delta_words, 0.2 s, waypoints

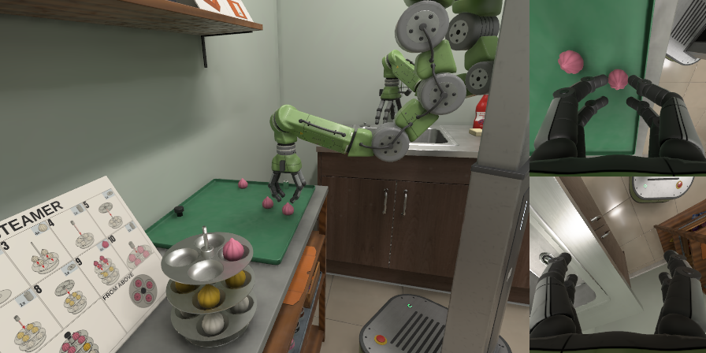R 556 278 1481, 0 100 0, -73 0 -68, 126, tips 18 -74 147, 18 74 147, -18 74 147, -18 -74 147. L 53 422 981, 0 100 0, 93 0 -36, 27, tips 19 21 146, 18 -21 146, -18 -22 147, -18 22 146. Base. Camera 490, -2 33 94, 100 5 0

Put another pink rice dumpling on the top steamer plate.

R right 0 tipaway 0r500500500 L down 11 open 8t500504500i500496500m500497500r500503500 B500500500
